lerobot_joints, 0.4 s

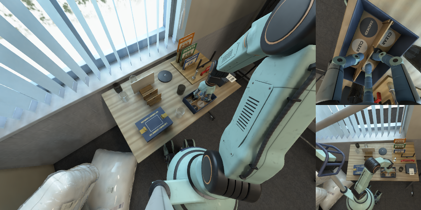R joints 15 24 120 4 29 -47, 368 -112 59, -3 0 -100, 88 47 -3, 25, tips 0 -21 147, 17 10 146, -18 10 146. Torso joints 226. Base. Camera 36 205 690, 42 -3 -91, -7 -100 0
{"j1.pos": 15.4, "j2.pos": 23.6, "j3.pos": 120.2, "j4.pos": 4.3, "j5.pos": 28.5, "j6.pos": -47.3, "grip.pos": 18, "thumb_x.pos": 0.0, "thumb_y.pos": -21.0, "thumb_z.pos": 146.5, "index_x.pos": 17.4, "index_y.pos": 10.2, "index_z.pos": 146.1, "middle_x.pos": -17.6, "middle_y.pos": 10.2, "middle_z.pos": 146.3, "t1.pos": 225.6, "forward.pos": 0.0, "left.pos": 0.0, "turn_left.pos": 0.0}

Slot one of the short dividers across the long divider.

{"j1.pos": 11.8, "j2.pos": 15.6, "j3.pos": 123.0, "j4.pos": 4.4, "j5.pos": 30.1, "j6.pos": -44.1, "grip.pos": 18, "thumb_x.pos": 0.0, "thumb_y.pos": -21.2, "thumb_z.pos": 146.7, "index_x.pos": 17.3, "index_y.pos": 10.0, "index_z.pos": 146.4, "middle_x.pos": -17.4, "middle_y.pos": 10.7, "middle_z.pos": 146.2, "t1.pos": 225.7, "forward.pos": 0.0, "left.pos": 0.0, "turn_left.pos": 0.0}
